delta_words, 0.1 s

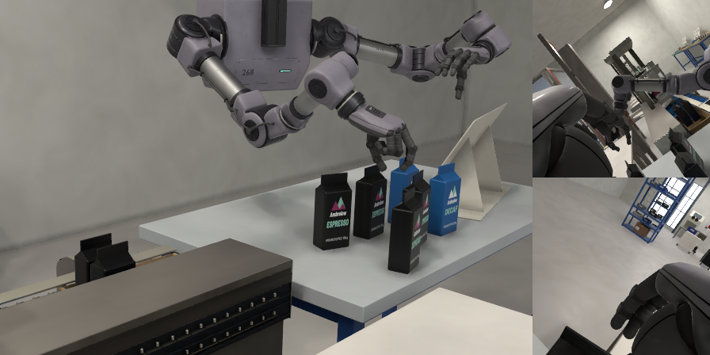R 273 325 1446, 25 97 3, 88 -21 -43, 32, tips 15 23 124, 23 71 125, 5 70 125, -11 40 66, -27 38 59. L 486 201 1864, -39 82 -42, 57 57 59, 96, tips 15 12 123, 26 -106 124, 5 -106 125, -16 -106 122, -40 -102 103. Base. Camera 1354, 1 24 97, 100 -3 0

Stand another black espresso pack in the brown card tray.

R right 16 down 11 away 3 close 1t499500500i500500500r500500500l500500500 L right 0 tipaway 0t500500500i500500500m500501500r500499500l500500500 B500500500
